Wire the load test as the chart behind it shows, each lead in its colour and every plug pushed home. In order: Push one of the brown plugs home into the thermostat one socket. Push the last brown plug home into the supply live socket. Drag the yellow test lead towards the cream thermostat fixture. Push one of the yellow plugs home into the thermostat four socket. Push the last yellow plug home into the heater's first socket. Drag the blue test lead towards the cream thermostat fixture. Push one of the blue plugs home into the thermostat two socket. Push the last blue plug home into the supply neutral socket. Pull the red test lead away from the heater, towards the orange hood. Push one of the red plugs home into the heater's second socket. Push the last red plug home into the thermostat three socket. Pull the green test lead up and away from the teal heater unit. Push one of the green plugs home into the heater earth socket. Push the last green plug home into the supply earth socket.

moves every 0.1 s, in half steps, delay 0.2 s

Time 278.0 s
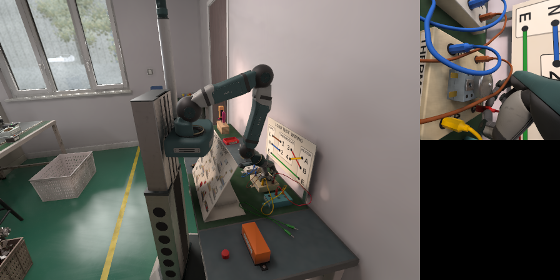C523 R579657468540581458569503572001t518534606i521555609m506545562e553523469

hold
hold
hold
hold
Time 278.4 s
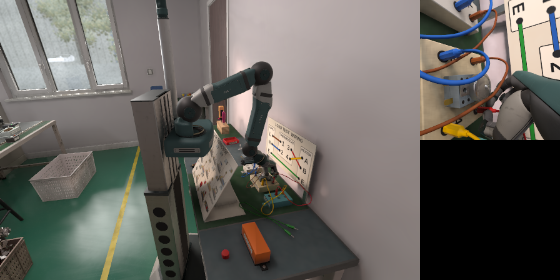C523 R579657469532586460574504567001t517534606i519555609m506545562e552521469

Rt502509496
R501502498t502506496i502491494m500499503
Rt501499500i500503497m500498507
Rt501494500i499510498m500500508
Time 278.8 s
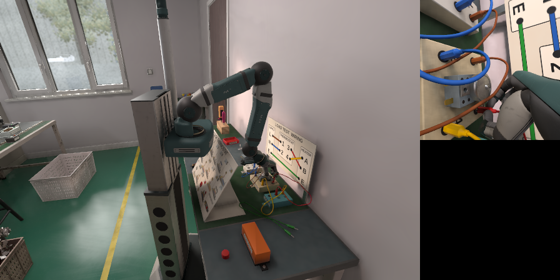C523 R579657469532586460574504567001t517534607i519555609m506545562e552521469

Rt500493501i498512499m500500510
Rt500494500i498510500m500501508
Rt500498500i499504500m500500508
Rm500501506
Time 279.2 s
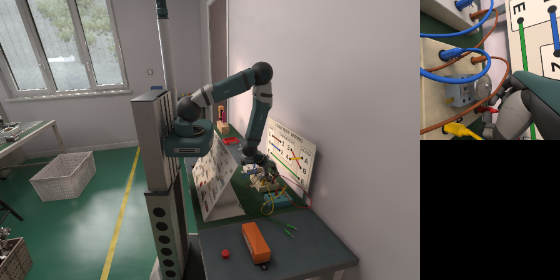C523 R579658468531586460574505567009t517530607i518563607m506544570e552521469

Ri500499500m500501505
hold
hold
hold
Rm499501503
